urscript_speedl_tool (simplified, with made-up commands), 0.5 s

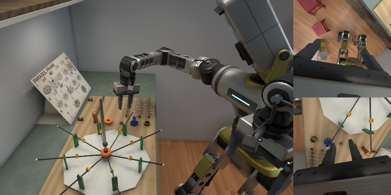R -87 526 789, -11 99 -5, -89 -12 -44, 35. L 258 379 315, 0 100 0, -43 0 90, 110. Base. Camera 701, 2 52 86, 100 -3 0

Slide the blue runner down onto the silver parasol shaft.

right: speedl(in_tool([-0.094, -0.132, 0.039, -0.25, 0.77, 1.05]), a=5)
right: rq_move(174)
left: speedl(in_tool([0.000, 0.000, 0.000, 0.00, 0.00, 0.00]), a=5)
left: rq_move(0)
set_base([0.000, 0.000, 0.000])
